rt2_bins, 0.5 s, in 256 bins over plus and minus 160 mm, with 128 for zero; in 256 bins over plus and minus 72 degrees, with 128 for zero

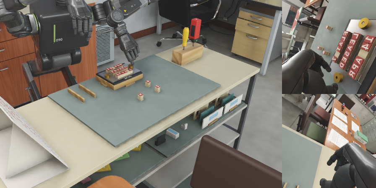R 609 -102 323, 0 0 -100, 100 0 0, 21, tips 15 22 124, 15 72 126, 6 43 74, -10 40 66, -22 39 60. L 471 195 84, 6 33 -94, -98 18 1, 17, tips 16 -24 124, 15 -70 125, 7 -43 74, -10 -41 66, -21 -39 59. Base. Camera 1717 -582 793, -71 48 -52, 54 84 4

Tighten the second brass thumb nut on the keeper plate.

0 128 127 128 128 128 128 197 128 128 128 128 128 128 128 128 128 128 128 128 128 128 128 129 128 119 128 127 214 209 128 128 128 128 128 128 128 128 128 128 128 128 128 128 128 128 128 128
